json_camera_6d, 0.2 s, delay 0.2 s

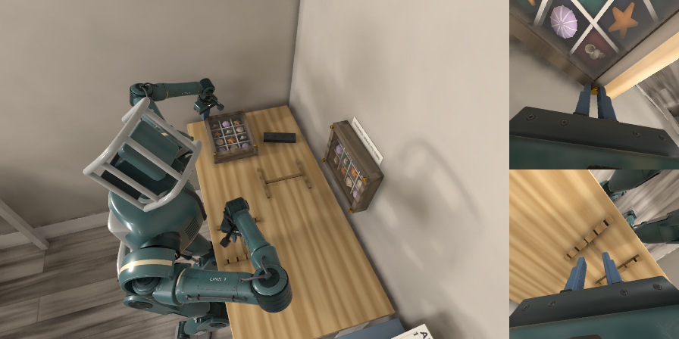R -50 251 1150, 2 63 78, -97 -18 17, 31. L -248 -268 1626, -16 49 86, -69 56 -45, 14. Base. Camera 1180, 0 -62 -78
{"right": {"position": [-0.050, 0.251, 1.150], "rotation": [-0.247, 0.758, -0.604, -0.969, -0.181, 0.168], "gripper": 0.031}, "left": {"position": [-0.248, -0.268, 1.626], "rotation": [0.704, 0.663, -0.253, -0.692, 0.563, -0.451], "gripper": 0.014}, "base": [0.000, 0.000, 0.000]}

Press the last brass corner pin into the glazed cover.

{"right": {"position": [-0.050, 0.252, 1.150], "rotation": [-0.247, 0.759, -0.603, -0.969, -0.182, 0.168], "gripper": 0.031}, "left": {"position": [-0.249, -0.269, 1.625], "rotation": [0.704, 0.663, -0.254, -0.692, 0.563, -0.451], "gripper": 0.029}, "base": [0.000, 0.000, 0.000]}
